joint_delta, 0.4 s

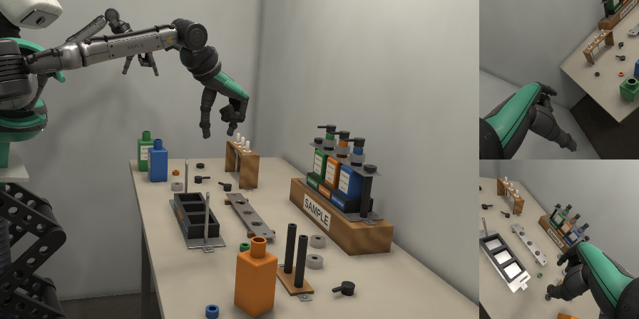R joints 71 110 -48 107 110 -66 -5, 409 -487 1082, -1 5 -100, 99 12 -1, 30, tips 15 13 125, 15 73 126, 6 44 74, -10 40 67, -21 39 60. L joints 72 65 -28 93 83 -91 -5, 531 369 1113, 0 1 -100, -91 42 0, 72, tips 15 12 123, 15 -105 124, 6 -44 75, -10 -40 66, -21 -39 60. Torso joints 230. Base. Camera -62 -1340 1293, 50 82 -27, 86 -51 6

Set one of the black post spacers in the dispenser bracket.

R468357459248514503293488t500506500i500499500m500500499r500500499l501500500 L500500500500500500500499t500500500i500500500m500500500r500501500l501500500
